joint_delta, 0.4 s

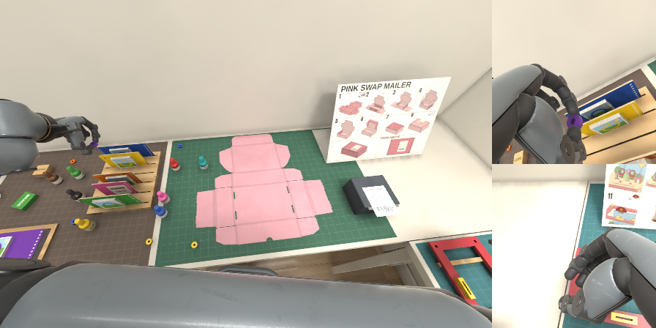R joints -47 25 51 129 55 -69 75, 251 -602 168, 58 37 -72, 10 -92 -39, 21, tips 17 28 124, 25 65 125, 6 66 125, -13 40 66. L joints 13 131 -53 128 43 -18 89, 451 490 206, 0 0 -100, -94 -35 0, 5, tips 17 -30 107, 25 -59 109, 6 -45 65, -13 -42 58. Torso joints 698. Base. Head 4 56. Camera 121 4 641, 56 4 -83, 7 -100 0

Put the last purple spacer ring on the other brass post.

R499500500501500500500499t500500500i500500500r500500500 L614574257458423642517495t501497499i500503498m500500500r500501501 B500500500
